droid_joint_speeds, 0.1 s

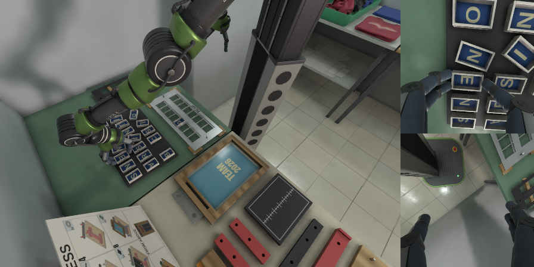R joints 2 -62 143 -1 -109 -2, 81 -221 1037, 22 0 -98, 98 0 22, 126, tips 0 -75 146, 12 74 147, -12 74 147. L joints 5 35 29 14 -101 21, 554 237 876, 0 0 -100, -89 -46 0, 50, tips 0 33 145, 12 -34 147, -12 -33 147. Torso joints 827. Base. Camera 336 647 1534, -14 -57 -81, -98 19 4

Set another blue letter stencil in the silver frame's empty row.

[0.00, 0.00, 0.00, 0.00, 0.00, 0.00, 0.00, 0.000, 0.000, 0.000, 0.000, 0.000, 0.000, 0.000, 0.000, 0.000, 0.02, -0.21, 0.46, 0.04, -0.19, 0.00, 0.73, 0.000, 0.000, 0.000, 0.000, 0.000, 0.000, 0.000, 0.000, 0.000, 0.000, 0.000, 0.000, 0.00]
